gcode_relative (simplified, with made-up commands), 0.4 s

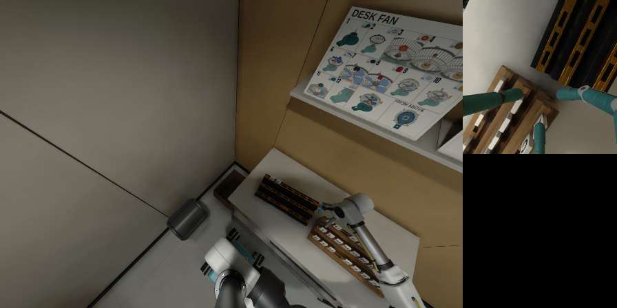R 527 -227 180, 0 1 -100, 100 4 0, 50, tips 0 -32 199, 27 16 199, -27 16 199. Base. Camera 35 39 1126, 41 38 -83, 67 -74 -1

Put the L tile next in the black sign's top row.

G91 G1 X-11.2 Y-71.7 Z-31.7 A-0.2 B-0.2 C-1.6 S49.8
